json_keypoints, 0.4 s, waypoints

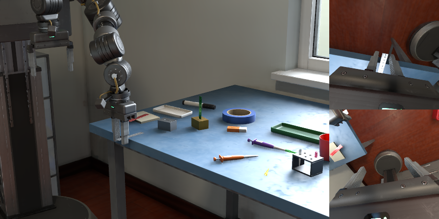R 456 -25 202, 0 0 -100, 0 -100 0, 110. L 654 107 2, 0 0 -100, -99 -17 0, 30. Camera 1977 -544 533, -82 50 -29, 53 85 -2
{"right": {"points": [456.5, -24.9, 322.5, 456.4, 40.0, 202.4, 456.5, -90.0, 202.5]}, "left": {"points": [653.7, 106.8, 122.4, 628.7, 102.3, 2.4, 678.4, 110.9, 2.4]}}

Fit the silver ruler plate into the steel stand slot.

{"right": {"points": [456.3, -24.9, 322.7, 456.3, 40.1, 202.7, 456.4, -89.9, 202.7]}, "left": {"points": [653.7, 106.8, 122.4, 642.0, 104.7, 2.4, 665.1, 108.7, 2.4]}}
